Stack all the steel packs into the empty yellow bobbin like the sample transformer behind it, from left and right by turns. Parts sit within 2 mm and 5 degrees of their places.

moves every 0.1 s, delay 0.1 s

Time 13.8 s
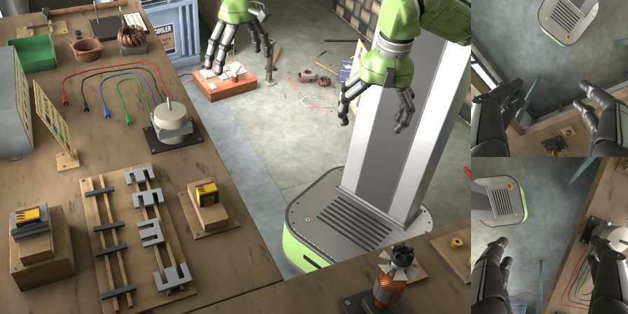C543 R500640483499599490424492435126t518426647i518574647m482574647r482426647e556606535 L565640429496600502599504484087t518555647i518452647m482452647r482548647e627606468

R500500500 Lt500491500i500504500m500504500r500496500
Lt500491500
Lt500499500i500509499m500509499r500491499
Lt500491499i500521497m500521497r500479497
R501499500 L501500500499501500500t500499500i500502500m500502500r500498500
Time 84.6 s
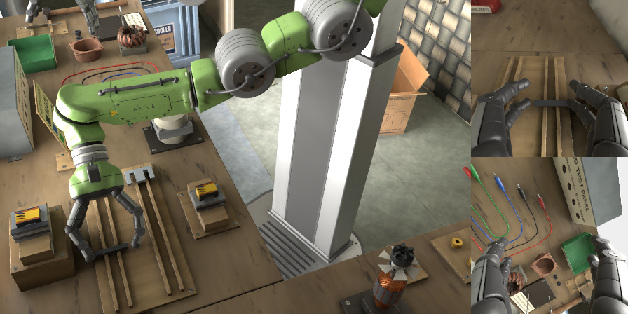C543 R393631511480598493402480501126t518426647i518574647m482574647r482426647e473606514 L445666369527564428406500465060t518538646i518461646m482461647r482539647e503610428

Lt500493499i500510499m500510498r500489498
Lt500498500i500502500m500502500r500498500
Lt500496500i500506500m500507499r500494499
Lt500502500i500498500m500501500r500499500
Li500498500m500502500
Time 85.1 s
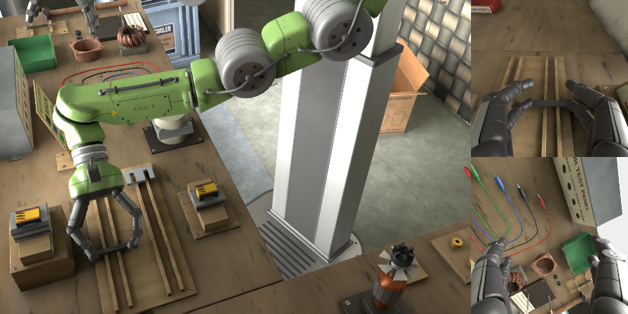C543 R393631511480598493402480501126t518426647i518574647m482574647r482426647e473606514 L445666369527564428406500465048t518532646i518468646m482465647r482535647e503610428

Lt500502500r500498500
hold
L501496500m500503500
L501491500r500497500
L502482500
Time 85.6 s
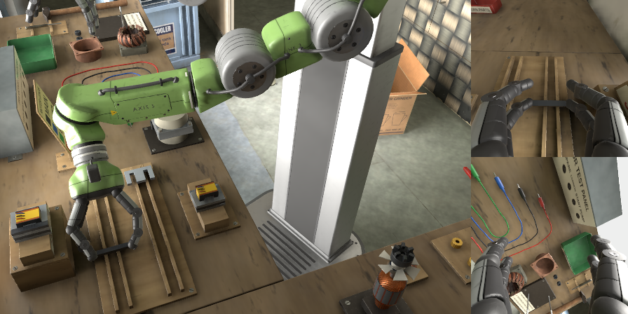C543 R393631511480598493402480501126t518426647i518574647m482574647r482426647e473606514 L445665369527564428406500465052t518534646i518466646m482465647r482535647e503610428

L502472500m500503499
L506467504m500504499r500496499
L513469511
L522478521
L530488529r500496500
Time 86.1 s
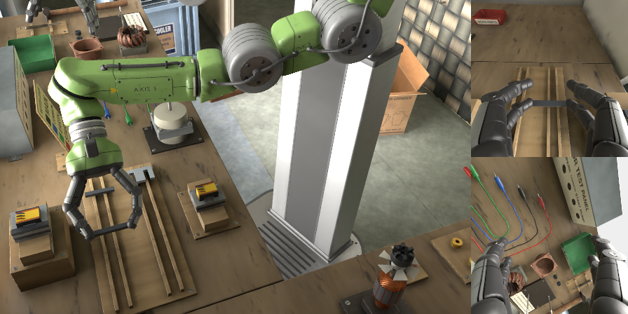C543 R393631511480598493402480501126t518426647i518574647m482574647r482426647e473606514 L447652372527564428406500465052t518534646i518466646m482465647r482535647e507608430

L536496534r500495500
L538500536m500504500
L538501536
L537501536m500505499
L536501535r500495499
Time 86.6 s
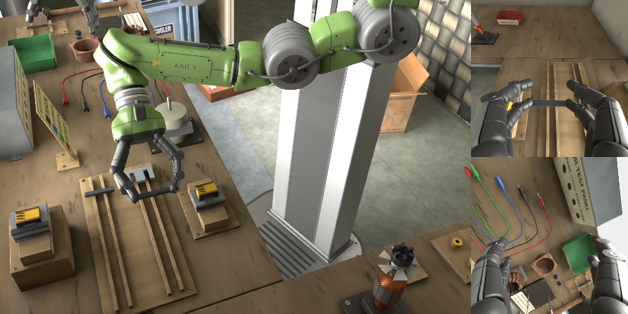C543 R393631511480598493402480501126t518426647i518574647m482574647r482426647e473606514 L465649389526564428406499466052t518534646i518466646m482465647r482535647e526611437

L535501533m500506499
Re500501500 L530506526e523491504
L523513517
L515518508
L509519501r500494499
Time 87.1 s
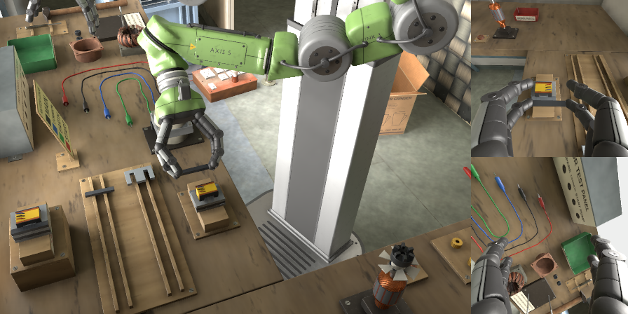C543 R393631511480598493402480501126t518426647i518574647m482574647r482426647e473606514 L480651405526564428406499466052t518534646i518466646m482465646r482535647e540609441

L504514498m500506500
L503509498m500507500
L502504499
Lm500507499
Lr500494499
